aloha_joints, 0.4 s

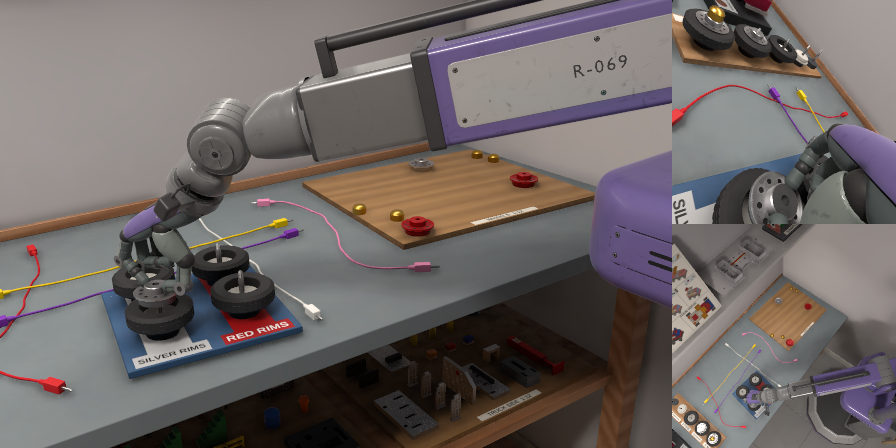R joints -44 78 96 -14 -42 23, 546 459 68, 0 0 -100, 88 47 0, 8, tips 18 28 104, 18 67 105, 7 34 78, -8 29 71, -17 31 64. Torso joints 714. Base. Camera -196 693 447, 77 -52 -37, -57 -82 -3
[-0.767, 1.353, 0.096, -0.240, -0.740, 0.406, 0.08, 0.018, 0.028, 0.104, 0.018, 0.067, 0.105, 0.007, 0.034, 0.078, -0.008, 0.029, 0.071, -0.017, 0.031, 0.064, 0.714, 0.000, 0.000, 0.000]

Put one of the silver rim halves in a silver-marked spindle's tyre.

[-0.767, 1.327, 0.100, -0.248, -0.714, 0.417, 0.10, 0.018, 0.027, 0.104, 0.018, 0.068, 0.104, 0.006, 0.034, 0.079, -0.008, 0.029, 0.071, -0.018, 0.031, 0.064, 0.714, 0.000, 0.000, 0.000]
